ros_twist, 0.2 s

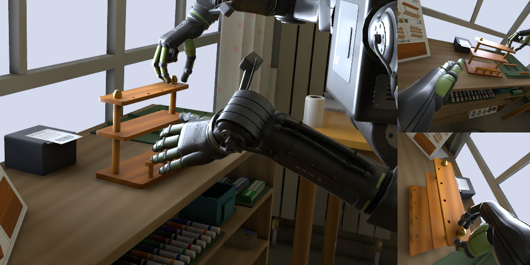R 432 -271 199, -1 -1 -100, 93 37 -1, 28, tips 14 26 124, 24 68 125, 6 69 125, -10 41 63, -21 39 56. L 335 201 158, -34 -75 -57, -93 37 7, 29, tips 56 -104 74, 27 -143 96, 4 -153 102, -18 -147 95, -40 -123 85. Base. Camera 372 1246 469, 0 -97 -26, -100 -1 6

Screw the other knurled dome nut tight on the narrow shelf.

right_twist: {linear: {x: 0.005, y: -0.002, z: -0.001}, angular: {x: 0.03, y: -0.01, z: 1.63}}
right_gripper: {position: 0.027}
right_thumb: {thumb_x: 0.000, thumb_y: 0.000, thumb_z: 0.000}
right_index: {index_x: 0.000, index_y: 0.000, index_z: 0.000}
right_middle: {middle_x: 0.000, middle_y: 0.000, middle_z: 0.000}
right_ring: {ring_x: 0.000, ring_y: -0.004, ring_z: 0.009}
right_little: {little_x: 0.001, little_y: 0.003, little_z: 0.009}
left_twist: {linear: {x: 0.000, y: 0.000, z: 0.000}, angular: {x: 0.00, y: 0.00, z: 0.00}}
left_gripper: {position: 0.029}
left_thumb: {thumb_x: 0.000, thumb_y: 0.000, thumb_z: 0.000}
left_index: {index_x: 0.000, index_y: 0.000, index_z: 0.000}
left_middle: {middle_x: 0.000, middle_y: 0.000, middle_z: 0.000}
left_ring: {ring_x: 0.000, ring_y: 0.000, ring_z: 0.000}
left_little: {little_x: 0.000, little_y: 0.000, little_z: 0.000}
cmd_vel: {linear: {x: 0.000, y: 0.000}, angular: {z: 0.00}}
